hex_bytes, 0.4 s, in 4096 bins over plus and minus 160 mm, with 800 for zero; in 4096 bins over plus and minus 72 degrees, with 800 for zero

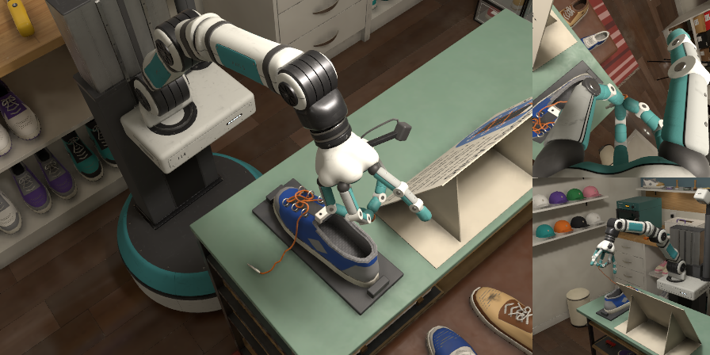R 103 813 495, 37 83 -42, -75 0 -66, 3, tips 0 -8 133, 93 -31 143, 6 7 134, -7 7 134, -94 -31 143. Base. Camera 1114, -7 81 58, 100 8 0

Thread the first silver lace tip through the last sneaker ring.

73E7616817FF8337FFFFF800800800800800800800800800800800800800800800800800800
